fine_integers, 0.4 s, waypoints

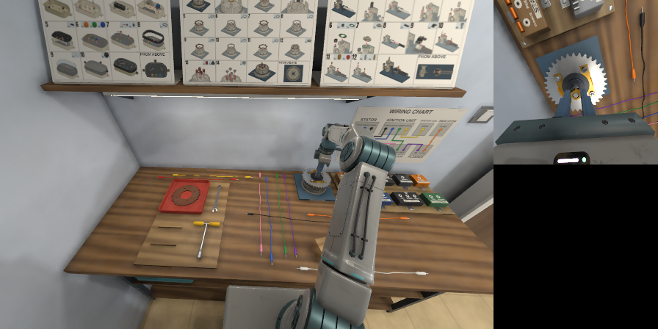R 692 -194 137, 0 0 -100, -97 25 0, 18. Base. Head 2 41. Camera 8 153 761, 75 3 -66, 4 -100 0
69182,-19430,13656,19266,-24750,-5,1810,0,0,0,399,7190

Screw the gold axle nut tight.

69082,-19436,13648,6655,-30646,7,8,-2,0,1,401,7188
